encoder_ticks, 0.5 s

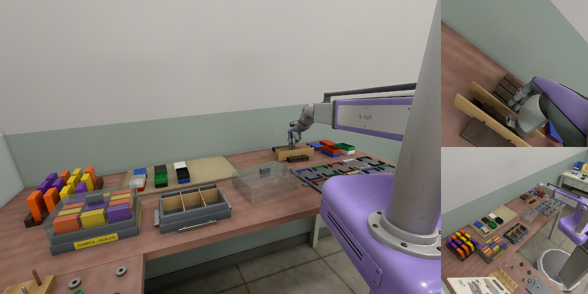R joints -2 82 136 8 -46 -14, 767 59 65, 0 0 -100, 98 21 0, 13, tips 15 34 122, 24 62 123, 7 61 123, -9 31 78, -19 32 71. Torso joints 697. Base. Camera -283 418 441, 95 2 -33, 1 -100 -5
2027,2985,136,2145,1525,1887,13,15,34,122,24,62,123,7,61,123,-9,31,78,-19,32,71,697,0,0,2048

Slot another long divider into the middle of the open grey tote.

2027,2975,138,2146,1535,1884,0,15,40,122,24,55,121,7,51,123,-9,31,78,-18,32,71,697,0,0,2048
